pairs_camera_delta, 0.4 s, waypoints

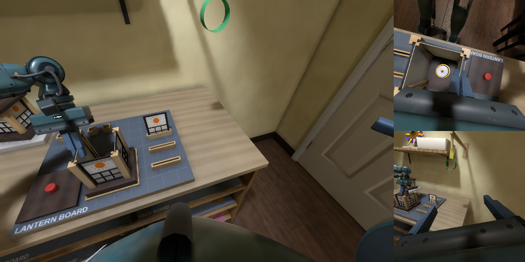R 322 -44 234, -57 -52 64, 77 -62 17, 110. L -319 61 417, 16 94 30, -94 24 -25, 3. Base. Camera 477, 0 -72 -69

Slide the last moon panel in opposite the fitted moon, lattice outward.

R: position x=+0 y=+0 z=+0 | L: position x=+0 y=+0 z=+0 rotation rx=+0.2 ry=-0.1 rz=+0.0 grip=+13 | base forward=+0 left=+0 turn_left=+0.0
